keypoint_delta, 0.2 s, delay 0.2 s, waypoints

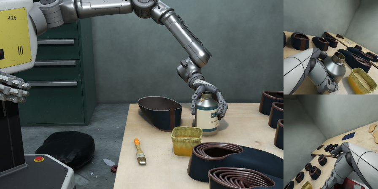R -334 346 1149, 88 35 31, 34 -3 -94, 104, tips 9 -10 133, 25 112 135, 7 113 135, -11 113 131. L 210 566 1472, -27 56 -78, -94 0 33, 72, tips 12 -8 134, 25 -96 135, 7 -97 136, -11 -95 131. Camera 644, -1 32 95, 100 3 0

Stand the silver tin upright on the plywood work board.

R500500500500500500500500500 L500499500496501501505501499t500502500i500498500m500497500r500498500
